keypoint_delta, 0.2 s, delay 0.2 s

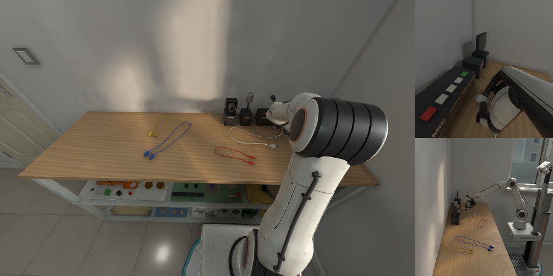R 454 576 659, 3 88 48, 100 -3 0, 4, tips 24 49 153, 25 85 156, 9 64 89, -14 61 80, -31 60 72. Base. Camera 614, 0 71 71, 100 0 0

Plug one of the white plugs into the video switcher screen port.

R505501515499498501490498503t503518493i504481490m500500499r500500500l500500499 B500500500
